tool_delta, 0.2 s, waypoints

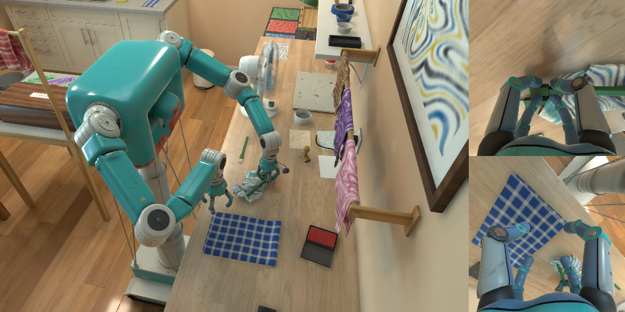R -71 958 767, 0 100 0, 23 0 97, 69, tips 0 -41 123, 41 0 123, 0 41 123, -41 0 123. L 138 1071 989, 0 100 -1, 3 -1 -100, 22, tips 0 16 121, 19 0 122, 0 -19 122, -15 0 121. Base. Camera 2011, 0 69 73, 100 1 0

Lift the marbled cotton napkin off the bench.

R500500500500500500501i500500500m500500500r500500500 L503497490500500500485t500495498i488500495m500511495r506500497 B500500500
